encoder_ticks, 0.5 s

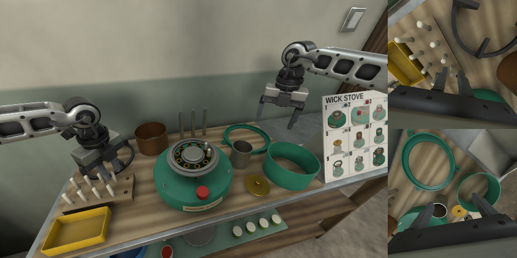R joints 107 55 -101 79 -81 94 -120, 502 -356 183, 0 0 -100, -59 -81 0, 90. L joints 97 43 -103 99 -87 81 -71, 459 187 84, 0 0 -100, 80 -60 0, 26. Torso joints 383. Base. Camera 127 -15 453, 81 -14 -58, -17 -99 0
3263,2670,897,2948,1124,3120,682,90,3147,2535,874,3176,1061,2966,1236,26,383,0,0,2048

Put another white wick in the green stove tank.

3263,2670,897,2948,1124,3120,682,90,3147,2535,874,3177,1061,2965,1237,7,383,0,0,2048
